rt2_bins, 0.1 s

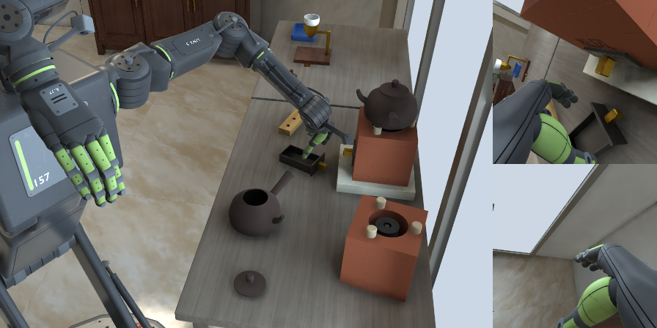R 352 -78 504, 0 0 -100, 100 0 0, 96, tips 15 -12 123, 21 106 124, 4 106 125, -13 107 122, -28 104 102. L 234 680 72, -32 -4 -95, 9 -100 1, 80, tips 15 0 124, 23 -94 125, 6 -94 125, -10 -40 66, -22 -39 59. Base. Camera 916 -379 984, -52 59 -62, 75 66 0

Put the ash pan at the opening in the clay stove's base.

0 128 128 128 128 128 128 0 128 128 128 128 128 128 128 128 128 128 128 128 128 128 128 128 128 128 128 128 128 43 128 128 128 128 128 128 128 128 128 128 128 128 128 128 128 128 128 128
